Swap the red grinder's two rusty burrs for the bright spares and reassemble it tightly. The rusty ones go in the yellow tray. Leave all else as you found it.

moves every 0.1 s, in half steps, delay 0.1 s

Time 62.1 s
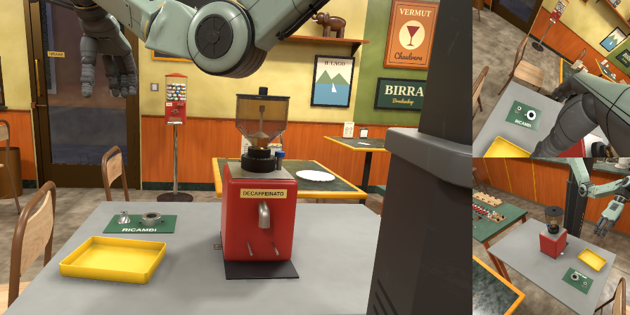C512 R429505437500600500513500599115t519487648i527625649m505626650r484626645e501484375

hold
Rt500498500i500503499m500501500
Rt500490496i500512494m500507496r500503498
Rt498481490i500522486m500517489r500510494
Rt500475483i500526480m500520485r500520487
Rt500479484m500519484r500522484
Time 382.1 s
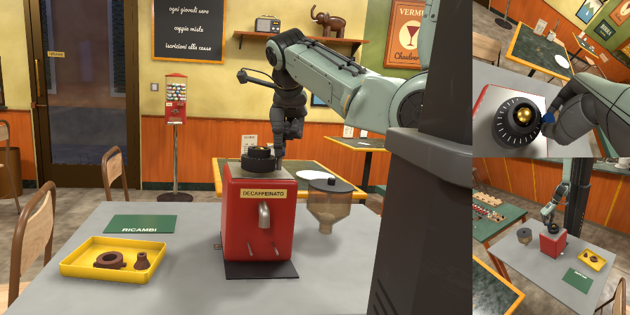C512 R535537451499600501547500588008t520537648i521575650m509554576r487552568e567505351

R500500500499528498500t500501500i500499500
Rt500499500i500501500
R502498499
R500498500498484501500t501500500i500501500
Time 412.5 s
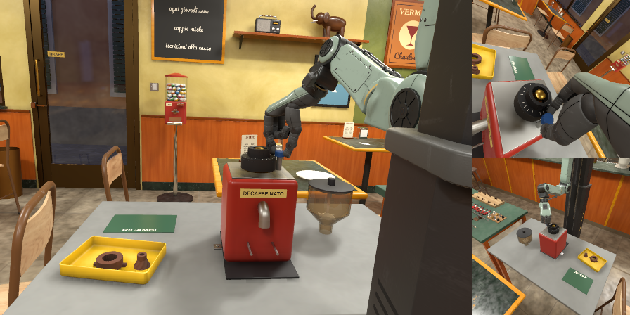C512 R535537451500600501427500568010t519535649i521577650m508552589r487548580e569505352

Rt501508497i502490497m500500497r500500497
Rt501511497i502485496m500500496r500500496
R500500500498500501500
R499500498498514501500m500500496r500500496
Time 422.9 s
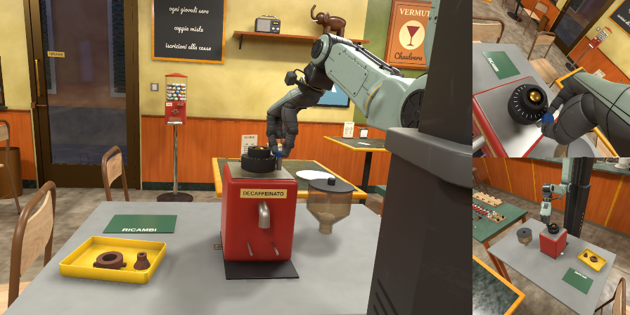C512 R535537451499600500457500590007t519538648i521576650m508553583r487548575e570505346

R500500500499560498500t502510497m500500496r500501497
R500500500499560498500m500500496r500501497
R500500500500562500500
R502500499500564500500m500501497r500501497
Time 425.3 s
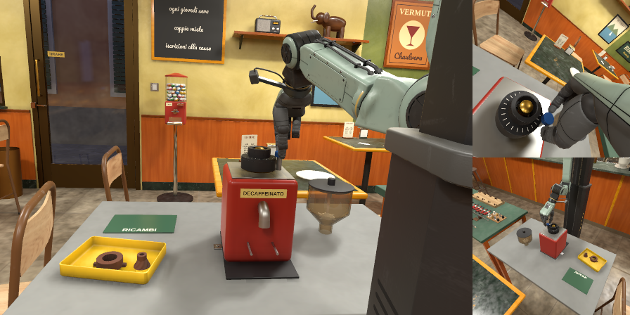C512 R535537451500600499495501600017t518531648i520581650m508553583r487550573e570505345

R500500500503442501500t501502500i500497500m499499507r500498507
R500506500501450502500t501506500i501493500
R501506502500462500500t501509500i501495500
R501504502500480500500t500503500i500495500
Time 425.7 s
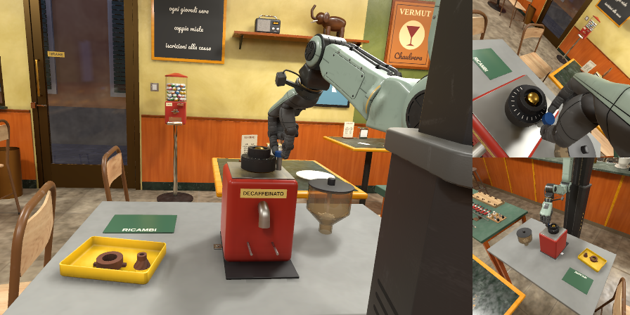C512 R535538451500600500461500592012t519534648i521578650m508552589r487548579e570505344

Rt500498501i500499500
Rt501511497i502486496m500500499r500500499
Rt503529489i505470488m500500496r500500497
Rt505543480i508457478r500500496
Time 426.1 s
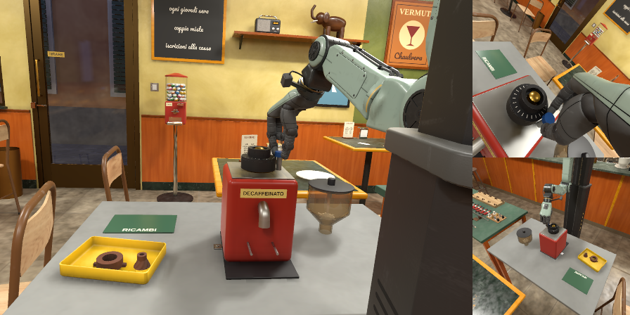C512 R535538451500600500456500590007t520537648i521575650m508552588r487548579e570505345

Rm500500496
R499500498i509458478m500500496r500500496
Rt505540482i508459480
Rt504537483i507461481m500500496r500500497
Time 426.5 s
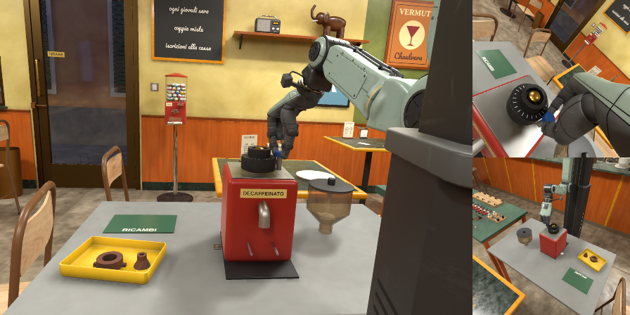C512 R535538451500600500456499590006t520538648i521575650m508553583r487548574e570505345

Rt504534485i507464483m500500496r500501497
Rt504532487i506466485r500501497
Rt503529489i505468487m500500496r500501497
Ri505469487r500501497
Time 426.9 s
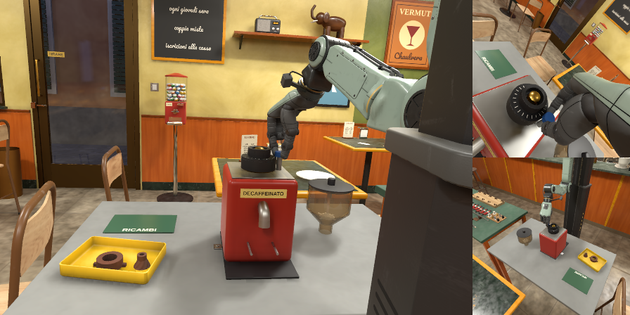C512 R535538451500600500456500590006t520538648i522575650m508553579r487549570e570505345

R499502498500502500500t503528489i504470487m500501497
R497502499500516500500t503527490i502470488r500501498
R499502498498532501500t504526490i503471488r500502499
R499500498498542501500t505527490
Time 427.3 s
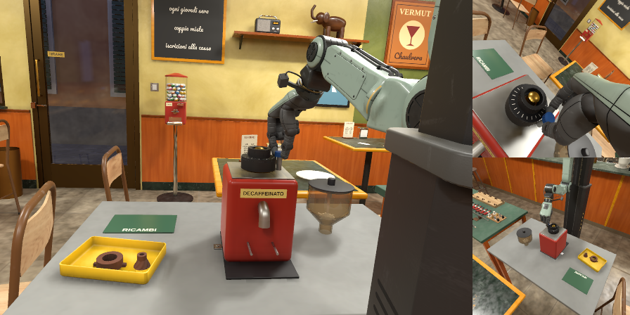C512 R536538451500600500469499595006t520538648i529574650m508554576r487551568e570505344

R492502496500544500500i497470487
R493500498500544500500t505529489i497469486
R493500498498544501500t508529489i496469486
R494500500498544501500
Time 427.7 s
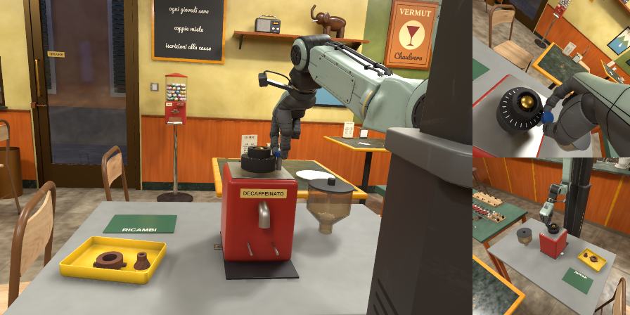C512 R534538451500600500502500600006t514539647i525574650m508554576r487552567e570505344

R502500499500544500500t514529489i502470487
R506500498500530500500t515529489i504472488
Rt516528490i505473489
R505500496499504498500i505474490
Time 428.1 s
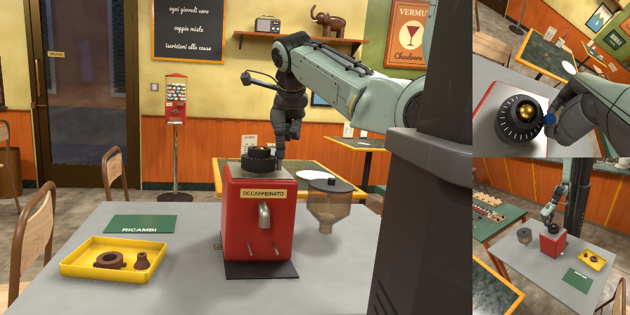C512 R534538451499600501523500597007t513538648i521574650m508553576r487552567e569505346

Rt515527490
hold
Rt513523493i501477491
R502500499498500501500t505509498i500490497
R502500499498498501500t499500500i499500500
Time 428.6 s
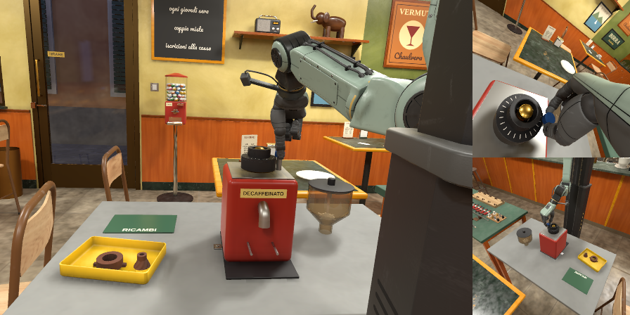C512 R535538451500600501523499597007t515538648i524574650m508554576r487552567e569505346

R501500497500498500500t500499500i500501500
R501500497500498500500
R502500499500496500500t501499500i500500499
R503500501500494500500t501498500i500501500
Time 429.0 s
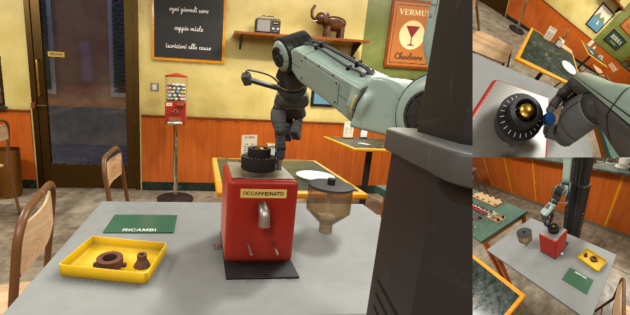C512 R534538451499600500522500598010t515536648i524577651m508554576r487552567e569505346

R502500499500486500500t501494500i498505500m500499503r500499502
R502500499500474500500t503495501i497506500m500499507r500498506
R500500500500458500500i496505500m500498509
R500500500500446500500t503499501i498501500m500499508r500499507
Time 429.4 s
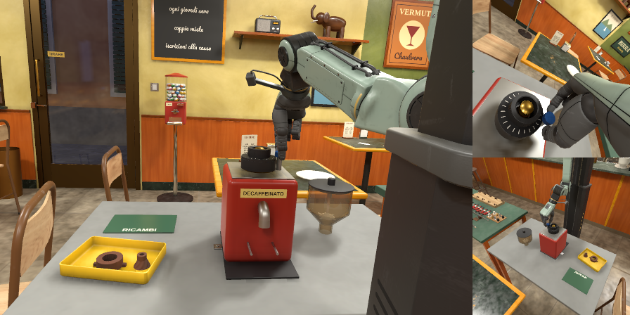C512 R535538451500600500506500600017t517531648i522582650m508552581r487550571e570505344

R501498502500440500500t502505500i499495500m500500507r500498508
R501498502500440500500t501507500i500491500m500501505r500499506
R500500500501450502500t501506500i500494500
R500500500501472502500t500505500i500494500
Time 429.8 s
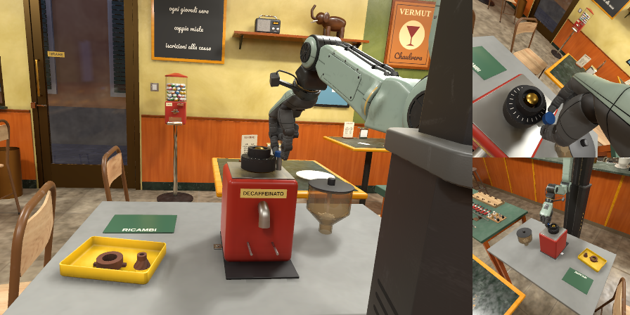C512 R535538451500600500463500593010t519536649i521578651m508552589r487548579e570505345

Rt501504499i501493499
Rt502521493i504477492m500500497r500500497
Rt504534486i507465484m500499496r500500496
Rt503529489i506469487
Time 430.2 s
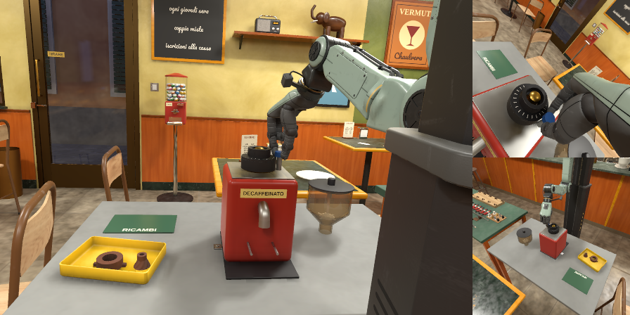C512 R535538451500600500456500590006t520538649i521575650m508552587r487549577e570505345

Rt502528489i505471488m500500496r500500497
R499500498500508500500t502527490i505472489m500500496r500500497
R499500498500526500500t502526490i505473489m500500496r500500497
R502500499500540500500t503525491i505474490m500500496r500500497
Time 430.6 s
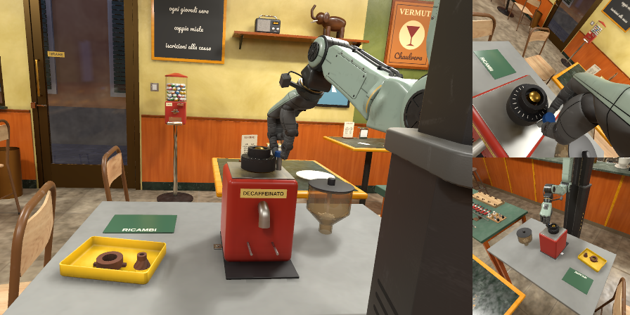C512 R535538451499600500461500592006t519538648i521575650m508552583r487549574e570505345

R502500499500544500500t504524491i504475490m500500496r500501497
R502500499499546498500t506524492m500500496r500501497
R502500499499548498500m500500497r500501497
R506500498499548498500t510525491m500501497r500501497
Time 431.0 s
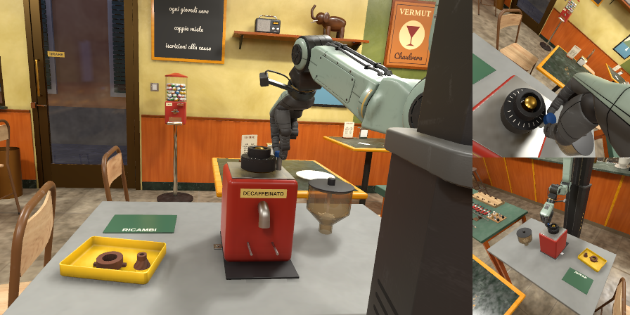C512 R534538451499600500493500600006t513538648i521574650m508552578r487550570e570505344

R506498498500546500500t512526491i504475490
R508498497499540498500t515527491i505475490m500502499r500502498
R508498497499524498500t517528491i505475490m500501499
Rt519528490i504475490
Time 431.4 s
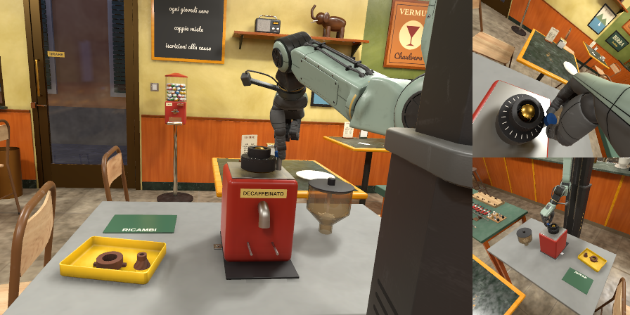C512 R534538451499600500522500597005t509539647i524573650m508554576r487551567e569505346

Ri501474489
hold
Rt511517496i500484495
R505498496499500498500t503503500i501497500
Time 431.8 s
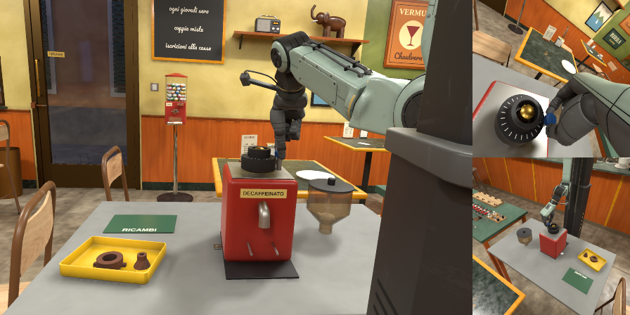C512 R534538451499600500523500597005t510539647i523573650m508554576r487552567e569505347

R507498496499498498500t501500500i501501500
R506500498500498500500i501501500
R504500499500498500500t501499499
R504498499500496500500t501499500i501500500
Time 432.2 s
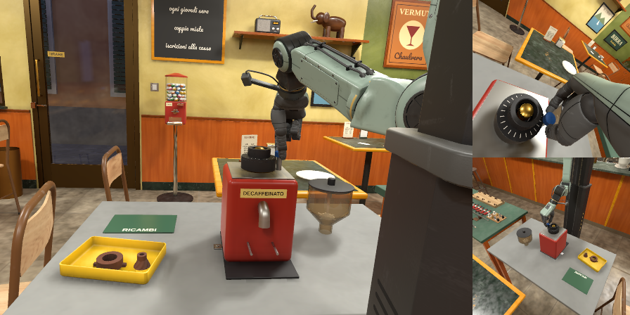C512 R534538451500600500521500598008t511538647i525576650m508554576r487552567e569505346

R502494499500496500500t500496500i500503499
R502482499t504493501i499506499m500499506r500498505
R500466500t506494501i497507499m500498509r500498506
R500452500t507496501i496504500m500499510r500499506
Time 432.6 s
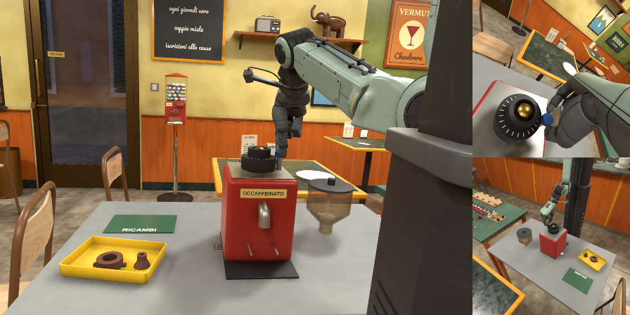C512 R535535451500600500520500598015t513533648i525580650m508553579r487551569e569505346

R500446500i496500501m500500507r500499507
R501442502t503500500m500500505r500499506
R501448502m500500503r500498505
R500472500t501500500
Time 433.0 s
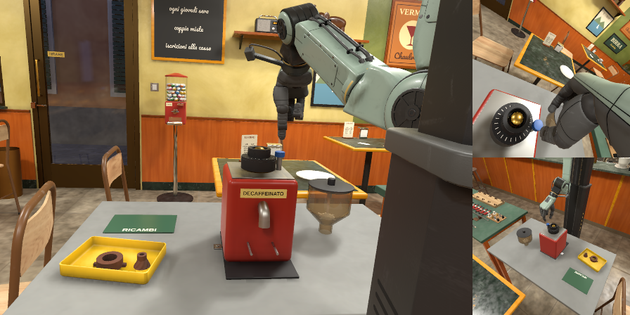C512 R535523451499600501520499598017t519530648i520582651m508552588r487549578e568505350

hold
Rr500500501
Rm500500501
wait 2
R499498503
hold
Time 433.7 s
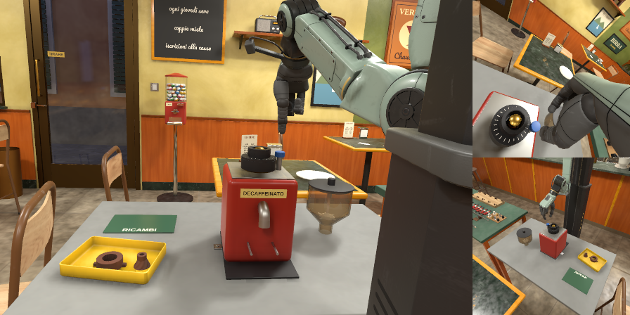C512 R535521451500600500520500598017t519530648i520582651m508552590r487548580e567505352

hold
hold
Rt500499501i499502500
Rt500486503i499519499m499501507r500500504
Rt498461499i499545492m497526535r498506524
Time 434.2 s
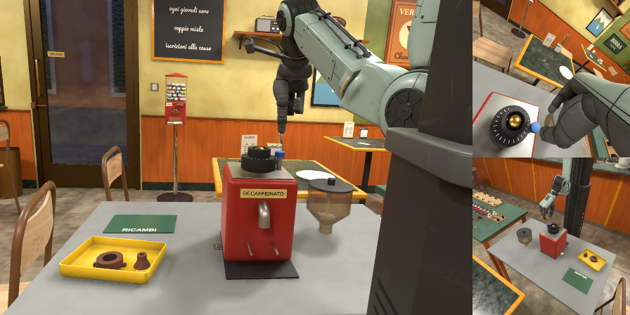C512 R535521451500600500520500598023t519527650i520586651m508552591r487548581e566505352

Rt499443488i504557484m496570545r496544552
Rt501441476i504550480m497593529r496588545
Rt500461478i506528485m499575505r499595520
Rt501482487i505516489m501538493r501562495
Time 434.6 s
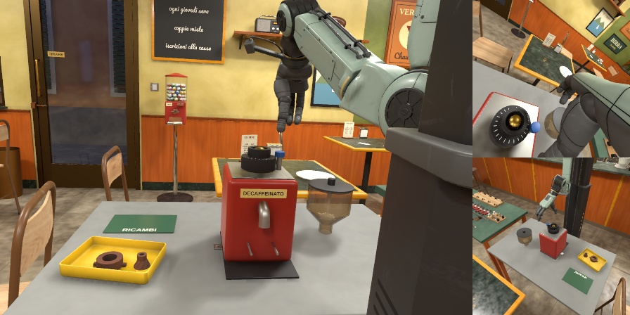C512 R535521451500600500520500598115t518468636i524648632m504639634r483625635e566505352

Rt502489491m501516493r502524491
Rt501497495m501508496r500513493
R511502501501498502500t501505505i500498503m500500502r500503501
R542510500501500510500t500511509i500493507m500493507r500497505
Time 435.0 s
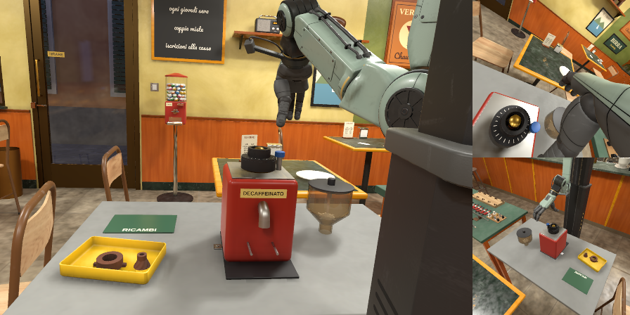C512 R535521451499600500519500598115t519457627i527654627m505655628r484654625e567505352

R572516501502500518500t500512510i500490510m500489510r500490509
R580518500505500521500t500506505i500489510m500489510r500494505
R578518501505502520500i500494505m500495504r500495504
R576518500505502520500i500495503m500496503r500496503
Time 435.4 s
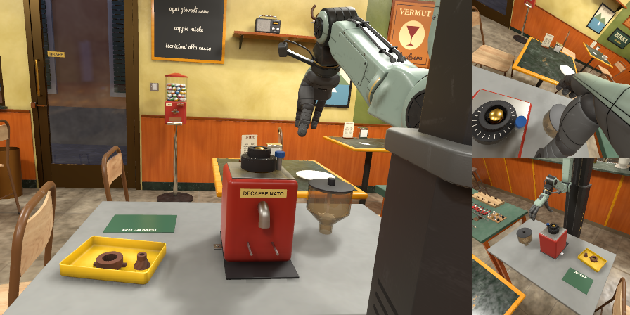C512 R551525451484599502519501598115t520468637i527643638m505642639r484645633e570505342

R573520503506504519500t500501500
R575522502506506517500
R580520500504508518500t500502501
R584522499505512521500t499500500i500499501
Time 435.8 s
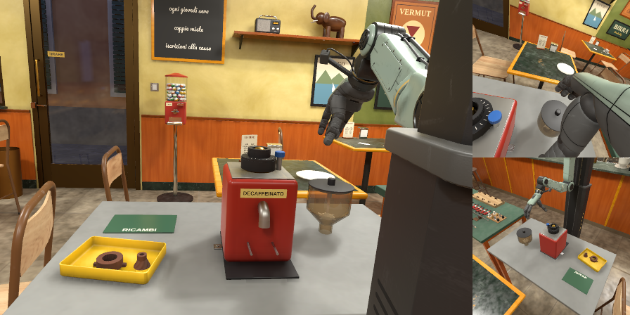C512 R567529452470595507522500597115t520470637i527641639m505641640r484641636e569505337

R587522500507516521500t500505503i500495503m500498501
R589524500507518521500t500501500i500499500m500499500
R589524502507518521500t500502500i500501499m500501500
R594526502506518519500t500500499
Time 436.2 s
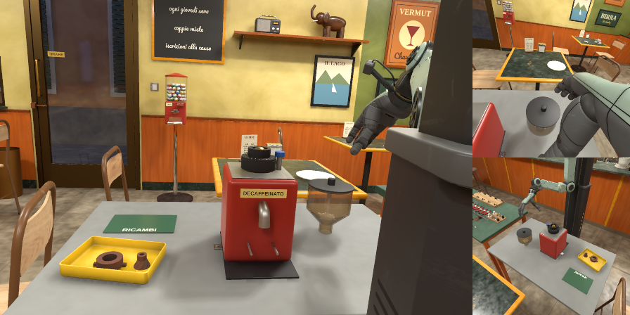C512 R584533452457589515533500595115t519472639i527638640m505639641r484641636e567505337

R597526501506518517500m500501500
R597526499507520515500
R595526500506520513500
R595526500506518511500
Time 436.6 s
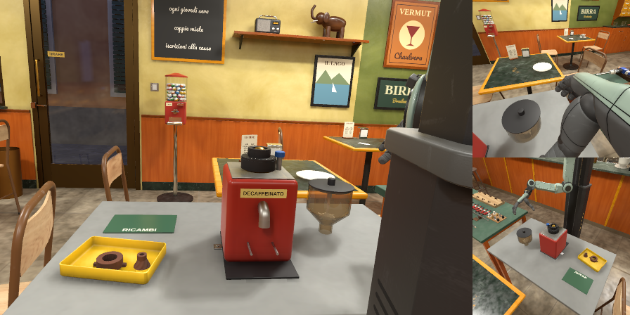C512 R605539453448581527546500589115t519472638i527640639m505641641r484641636e568505343

R591524501506518511500
R559516501504512505500
hold
R500500500499502498500
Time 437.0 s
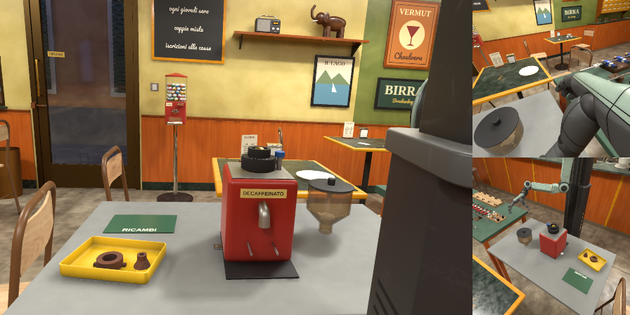C512 R620543453446576535554500584115t519472638i527640639m505641641r484641636e574505348

hold
hold
R500508500e500510500
R500526500e500526500
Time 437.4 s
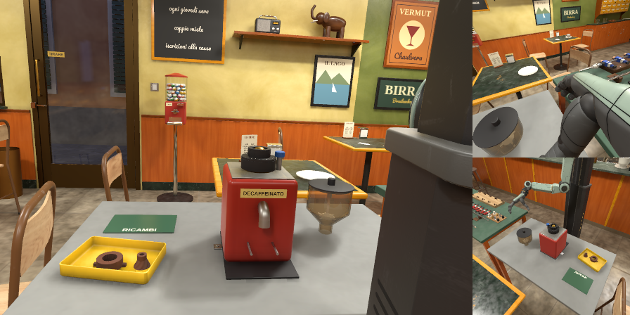C512 R620543453446577535555500584115t519472638i527640639m505641641r484641636e574506348

R500540500e500538500
R500548500e500542500
R500548500e500542500
R500544500e500542500
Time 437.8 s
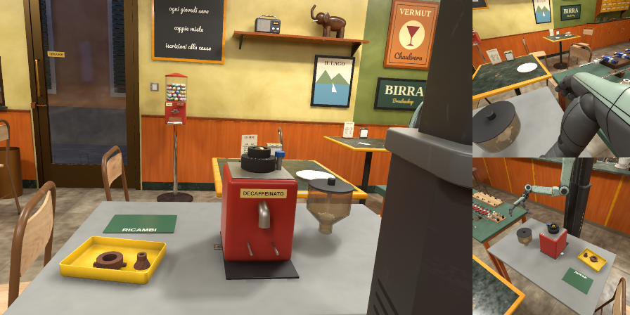C512 R620553453446577535555500584115t519472638i527640639m505641641r484641636e574514348

R500532500e500542500
R500514500e501526502
hold
hold
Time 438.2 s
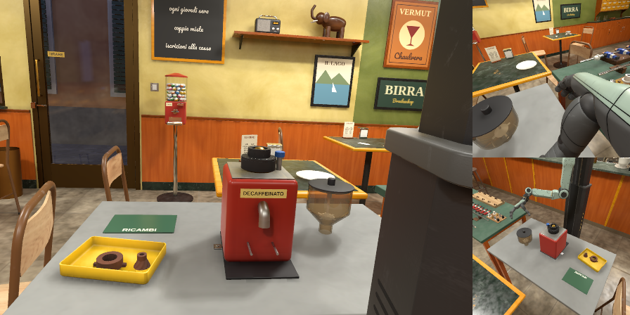C512 R620558453446577535555500584115t519472638i527640639m505641641r484641636e574520348

hold
hold
R483520512510500518500
R465540522522500535500
R460548524526500540500
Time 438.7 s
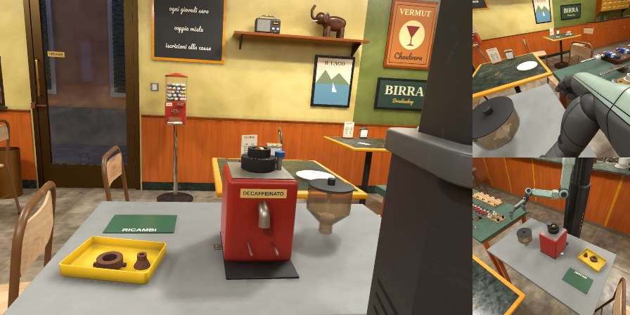C512 R617560455440570539554500584115t519472638i527640639m505641641r484641636e574520348

R460548526526500540500
R462544524525502538500
R465540520522502535500
R467536520519502532500
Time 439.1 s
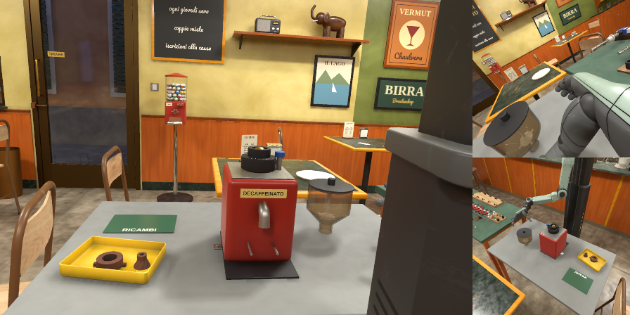C512 R608569461423541550554500584115t519472638i527640639m505641641r484641636e578519352

R467534522517500526500
R465530522515500525500
R460526526513502521500
R453524529511502520500
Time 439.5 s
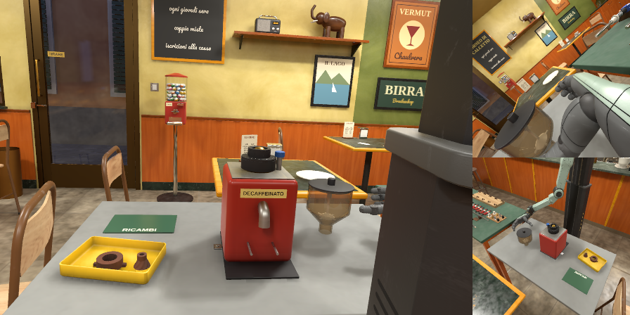C512 R601574465418520553554500584115t519472638i527640639m505641641r484641636e583518358

R448516532506500513500
R445508536504500505500
R450502532
R456500527
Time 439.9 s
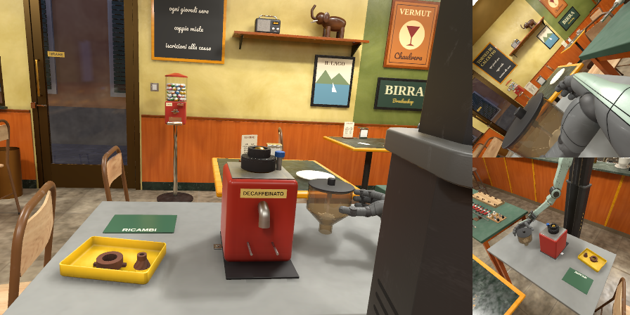C512 R588577473417508555555500584115t519472638i527640639m505641641r484641636e585517367

R467500522
R474500515t500500501m500499501
R484500510t500504503i500497503m500495503r500496503
R493500504498500501500t500507505i500493505m500492505r500493505
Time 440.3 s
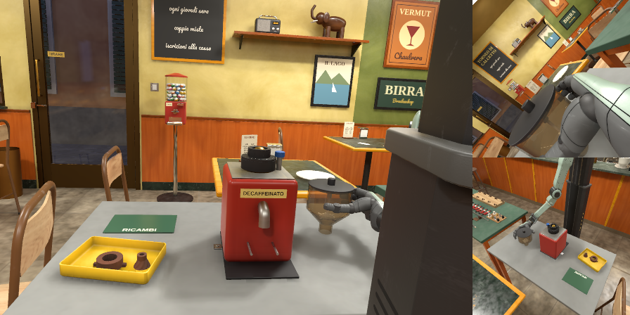C512 R581577478417509555555500584115t519472639i527640639m505640641r484641636e583517368

Rt500510507i500490507m500490507r500490507
R500500500500500500500t500509506i500489507m500489507r500489507
Ri500489506m500489504r500489505
Rt501505502i500496501m500499500
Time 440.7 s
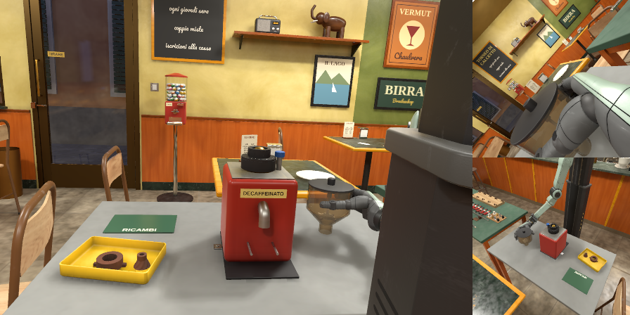C512 R581577478417509555555500584115t519479645i527633646m505630649r484630644e583517368

Rt501515505i500493502m500500499r499500500
Rt501523507i499491502m500501499r500498501
Rt501527508i499489503m500496501
Rt501525507i499490503r500498500
Rr500498500
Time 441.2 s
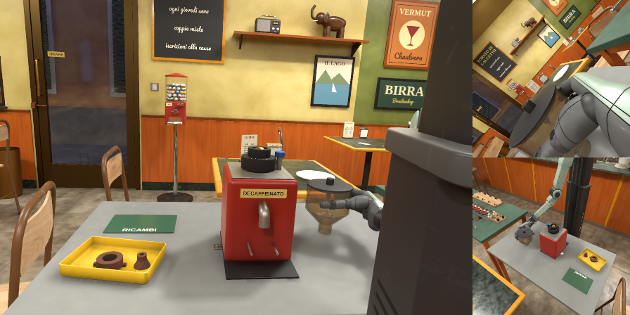C512 R581577478417509555555500584115t519479644i527632646m505627649r484627645e583517368

R500488500m500498500r500499500
R500468500i499489503r500496501
R500448500502496499500
R502436499502492499500
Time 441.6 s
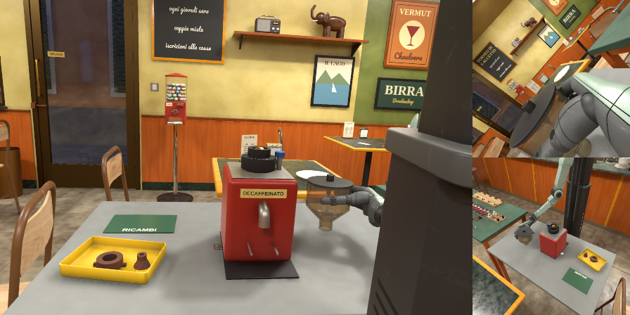C512 R581571478416509554554500584115t518480645i527632646m505627649r484626645e580518362

R503426501500488500500
R503420503501484502500
R504412505501482502500
R501412504500482500500
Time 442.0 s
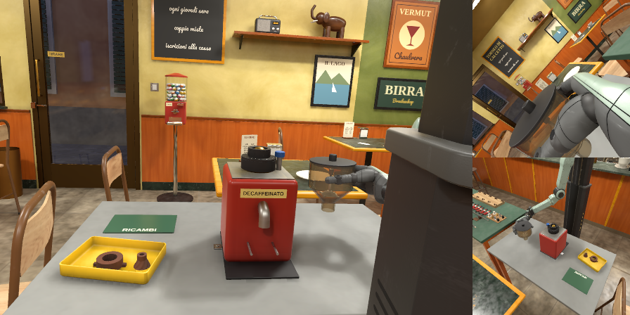C512 R581556478411509545546500589115t518480645i527632646m505627649r484626645e578519359

R499412503502482499500
R498416501503482501500
R493422498501482502500
R485430494501482502500
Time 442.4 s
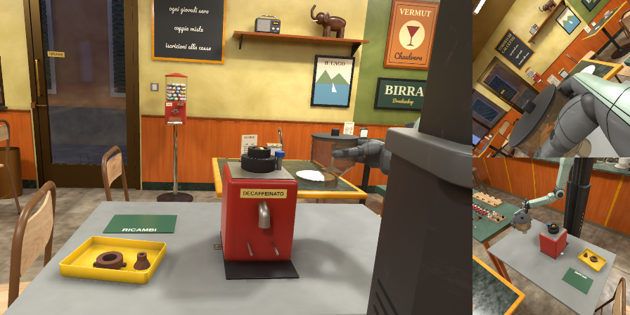C512 R580535478405509531531500595115t518480645i527632646m505627649r484626645e580518360

R473434488501482502500
R458436482501480502500
R443444475502480499500t503524506i500490502
R435454471502480499500
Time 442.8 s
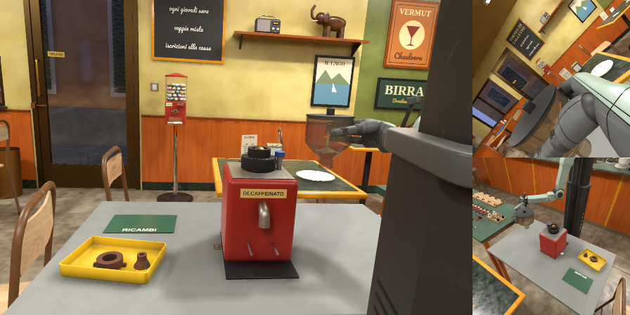C512 R571522474402509517518500598115t519481645i527631647m505627648r484626645e579519360

R432460468501480502500
R430462467501480502500t500519505m500494501r501497501
R430464467501482502500t498518504i500492503m500492501r501496501
R430462467501482502500
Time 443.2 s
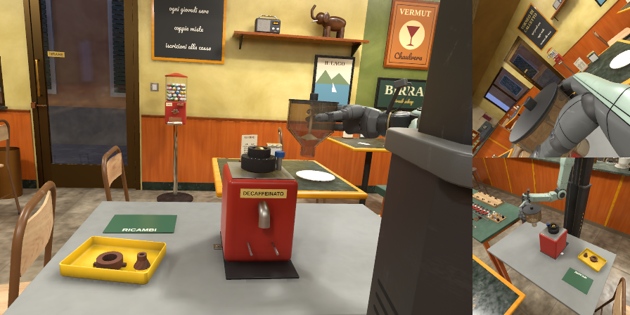C512 R556514466400509503503500600115t521484646i527631646m505630648r484629644e576519356

R430462467500482500500
R430462469500482500500m501493501
R432462468501484502500
R432462466501488502500
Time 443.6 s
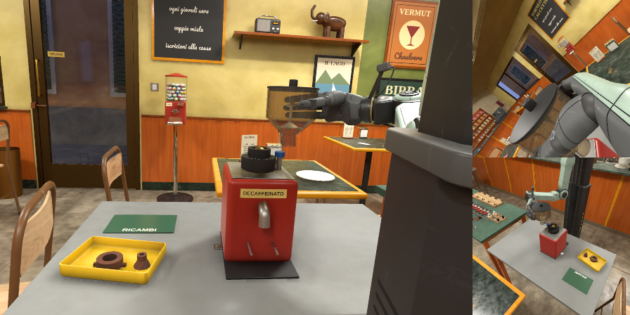C512 R540505458401509490490500600115t519484646i527631646m505629648r484629644e573520354

R433466466500490500500
R437470469500492500500
R447490476501494502500
R459514480501494502500
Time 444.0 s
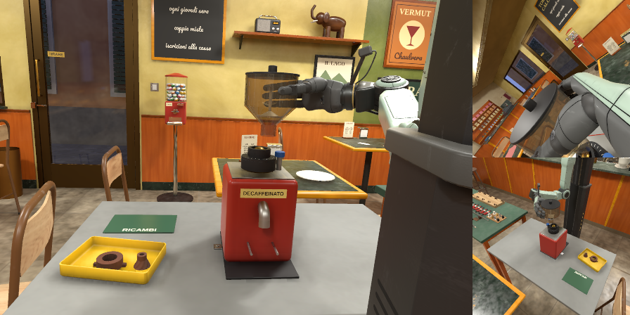C512 R526500451402509484484500599115t519484646i527630646m505629648r484629644e571520349

R477520487t499517505r500495501
R492510496
hold
hold
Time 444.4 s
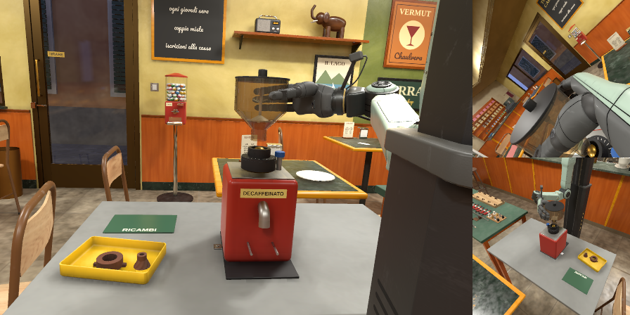C512 R523503450402509482482500598115t519482646i527631646m505630648r483629644e570520347

R503510501
R504522501
R504522501
R502518499
